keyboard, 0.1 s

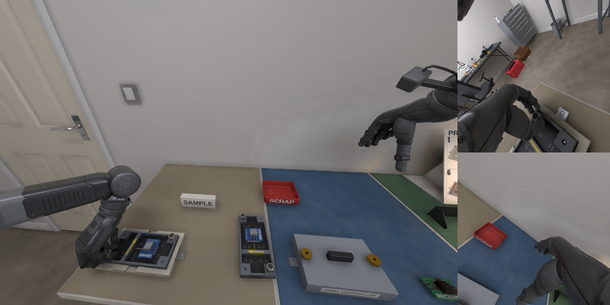R 369 189 334, 0 100 0, 10 0 100, 96, tips 15 -12 123, 21 106 124, 4 106 125, -13 107 122, -28 104 102. L -355 456 250, 0 100 0, 54 0 84, 20, tips 19 -27 124, 25 -62 125, 6 -62 125, -10 -42 57, -22 -41 52. Base. Camera 499, -1 48 88, 100 1 0

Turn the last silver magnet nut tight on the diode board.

L> r4 z26 index 0 -3 0 middle 0 -2 0 ring 0 0 2 little 0 0 2
